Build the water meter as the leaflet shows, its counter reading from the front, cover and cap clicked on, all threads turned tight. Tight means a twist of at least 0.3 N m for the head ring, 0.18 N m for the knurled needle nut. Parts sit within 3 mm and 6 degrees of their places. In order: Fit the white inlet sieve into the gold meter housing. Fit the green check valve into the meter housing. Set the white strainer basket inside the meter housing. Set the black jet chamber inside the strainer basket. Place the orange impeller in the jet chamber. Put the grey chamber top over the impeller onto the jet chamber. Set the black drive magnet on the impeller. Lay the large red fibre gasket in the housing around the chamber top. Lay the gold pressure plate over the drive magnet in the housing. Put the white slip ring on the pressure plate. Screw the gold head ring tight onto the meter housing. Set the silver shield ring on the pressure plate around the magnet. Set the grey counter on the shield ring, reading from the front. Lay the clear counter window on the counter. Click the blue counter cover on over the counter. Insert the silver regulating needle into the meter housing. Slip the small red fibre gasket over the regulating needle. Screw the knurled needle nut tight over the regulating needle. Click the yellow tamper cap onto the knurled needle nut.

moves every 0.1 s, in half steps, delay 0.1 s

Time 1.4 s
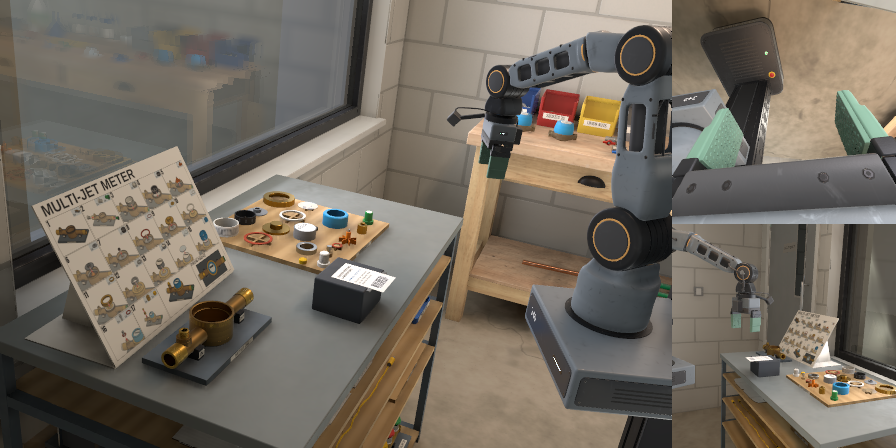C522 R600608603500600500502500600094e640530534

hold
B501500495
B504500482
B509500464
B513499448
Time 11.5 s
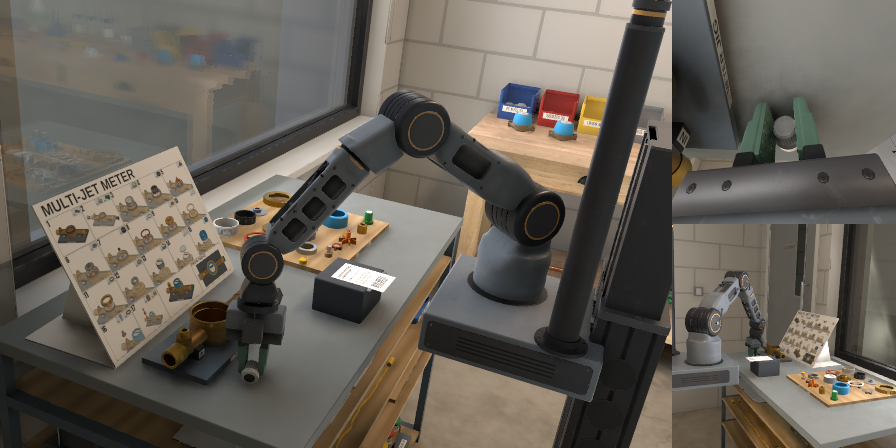C522 R484674488499598483600500497026e542566519

hold
hold
hold
hold
R500498496497500501500
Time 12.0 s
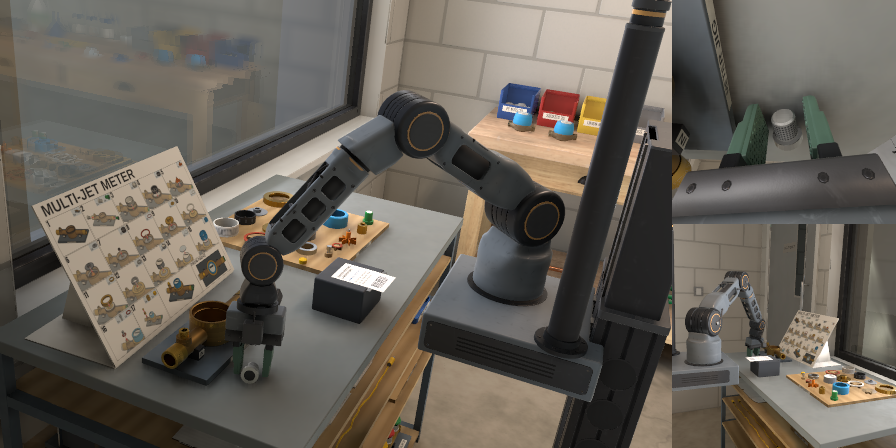C522 R484674488500598483600500497037e541566519

R500496488493500500500
R498492476487500499500
R497490468481502501500
R499492465479502500500
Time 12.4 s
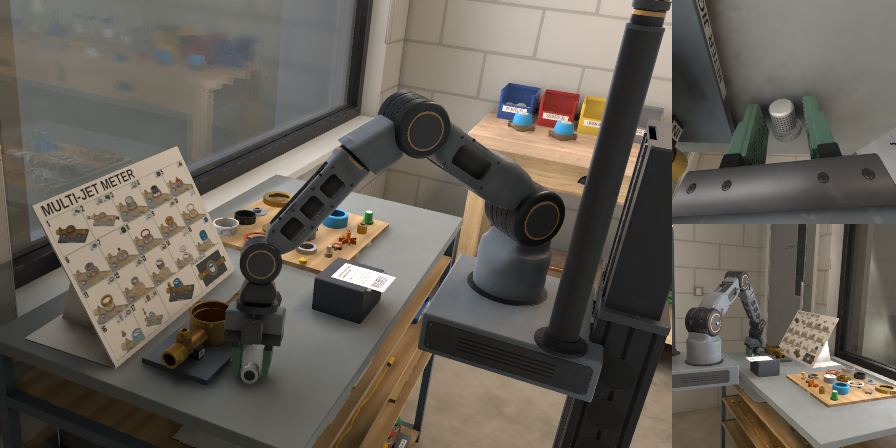C522 R483673483499597474600500497037e542566519

R497494468481500501500
R496496475486500501500
R498496483490500501500
R501498491
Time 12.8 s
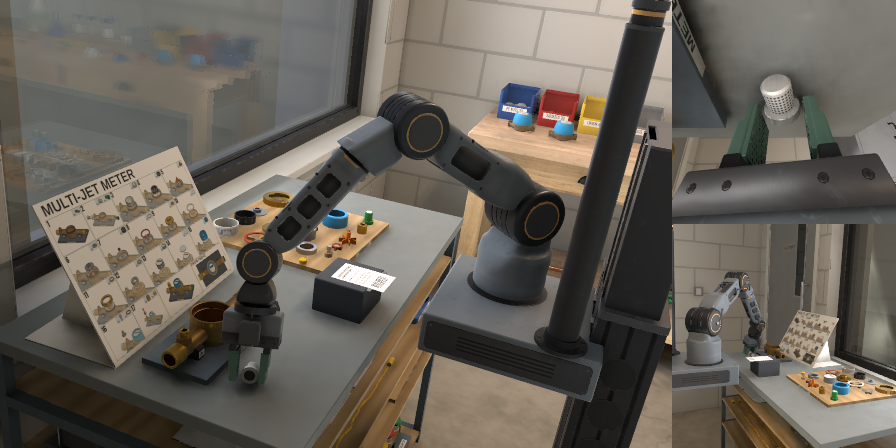C522 R483672478499593464600500497037e541566518

hold
hold
R500500500498500499482
hold
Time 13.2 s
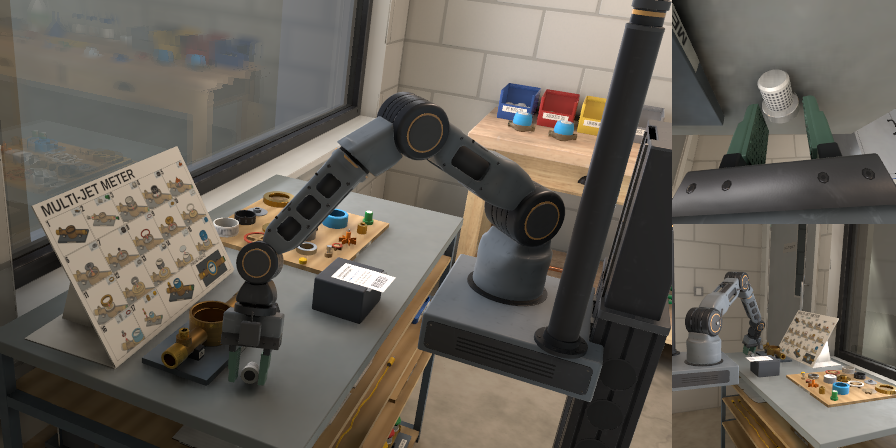C522 R483672477499593463600500497037e541566518

R500500500500500500500
hold
hold
hold
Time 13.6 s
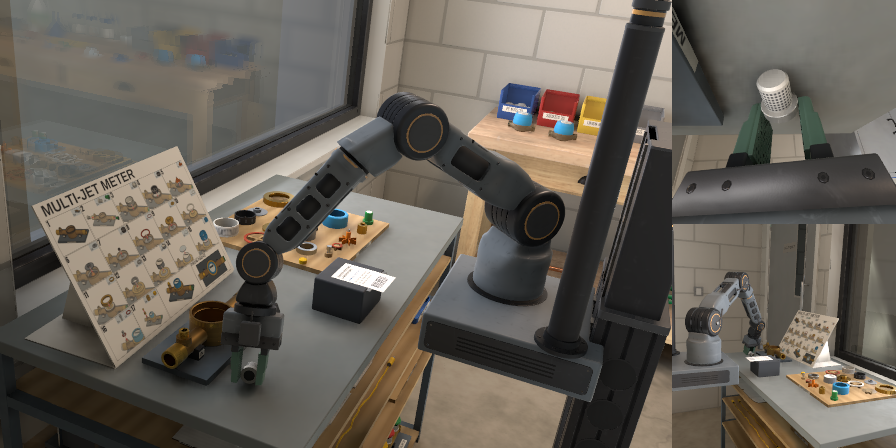C522 R483672477499593463600500497029e541566518

hold
hold
R499486502
R496472500
R479456492503504502500
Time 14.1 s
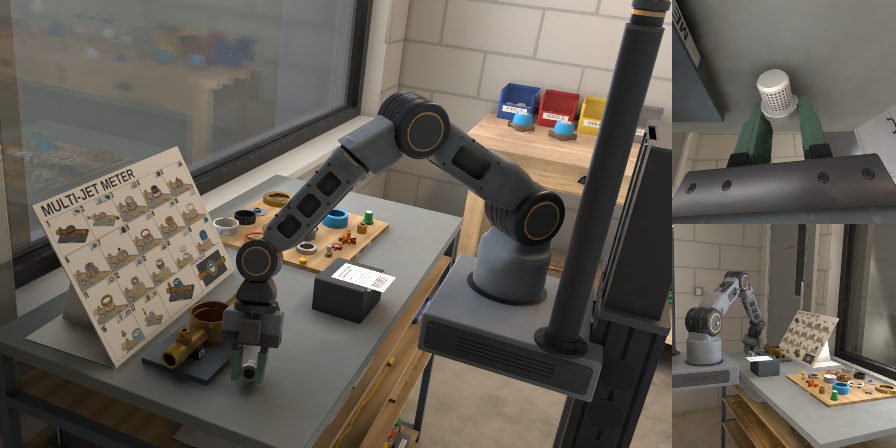C522 R483669477499593463600500497028e542565519

R456448484509510505500
R432454477512514507500
R417466473513518510500
R410472469514520512500
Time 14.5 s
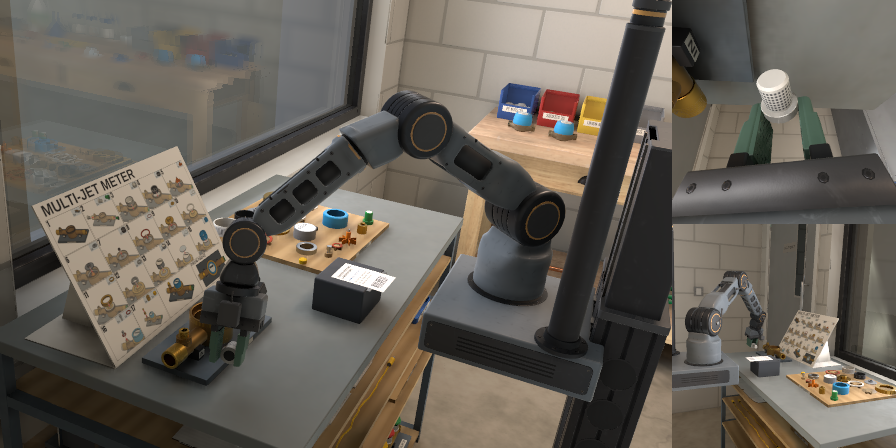C522 R469660473491595471599505487028e541568516

R410474469514520515500
R415480472514520515500
R418490474513520514500
R436516479513518514500
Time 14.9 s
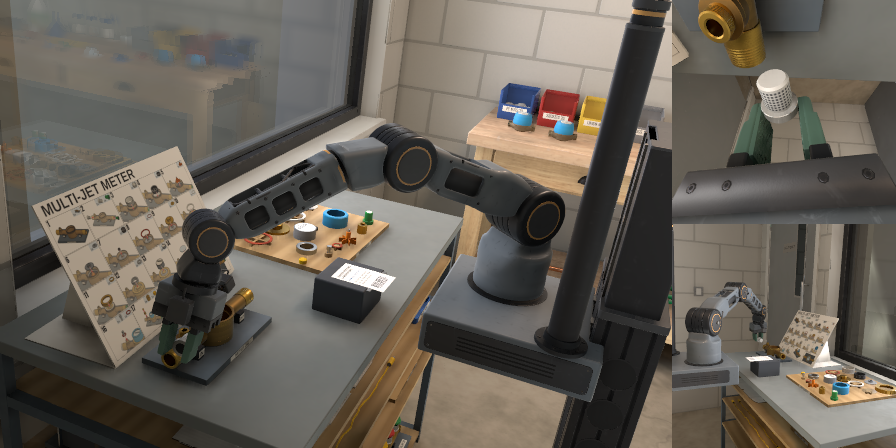C522 R449655466477596484594518473028e536584511

R459546488512518516500
R480556495508516514500
R491544499504510509500
R497526501502506504500
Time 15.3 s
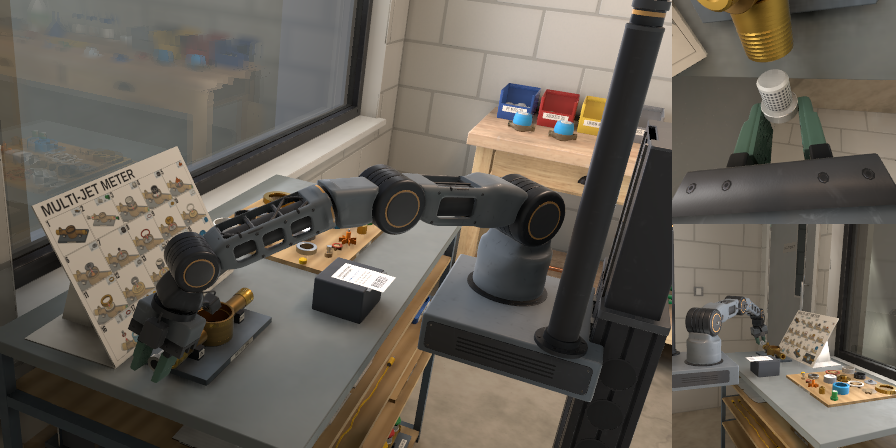C522 R445665465468594492590527465028e534597507

hold
hold
hold
R504506505501496498500
